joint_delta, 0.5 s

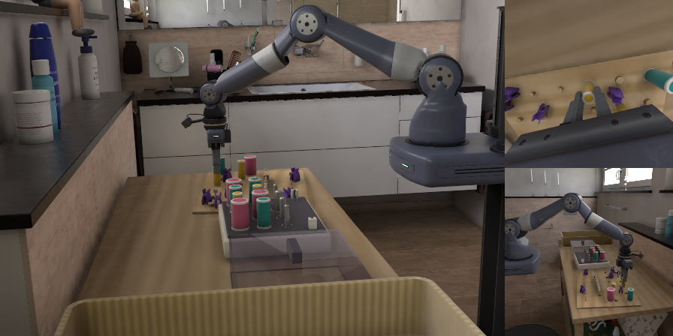R joints 21 72 46 0 62 -21, 639 -223 844, 0 0 -100, 0 -100 0, 22. Torso joints 555. Base. Camera 703 1532 1256, -9 -97 -23, -99 10 -3

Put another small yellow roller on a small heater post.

R483411553496534519494 B500500500
